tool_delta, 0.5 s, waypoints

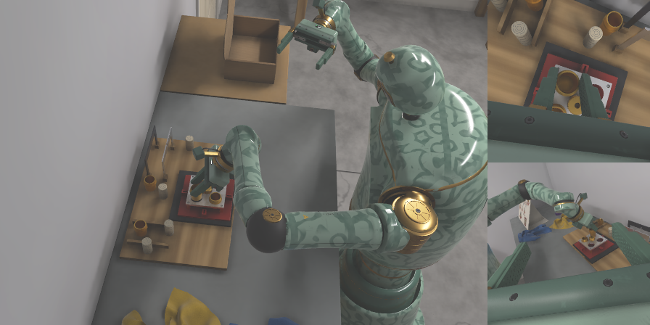R 206 908 1178, -52 12 -84, -85 1 53, 110. L -62 1133 889, -57 82 -3, -4 1 100, 29. Camera 1234, 4 75 65, 100 -6 0

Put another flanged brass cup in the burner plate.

R500500500 L487501517500500500471
